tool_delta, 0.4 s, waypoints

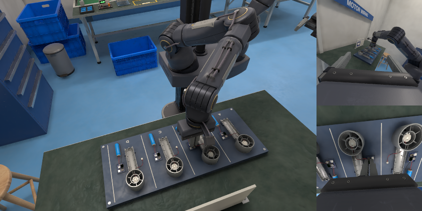R 90 555 339, -1 100 0, -95 -1 -30, 4. L 553 329 635, -75 7 -65, -65 -21 73, 110. Base. Camera 575, -4 72 69, 100 6 0

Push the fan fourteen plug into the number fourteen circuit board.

R500499509501499500503 L500499501500500500500 B500500500
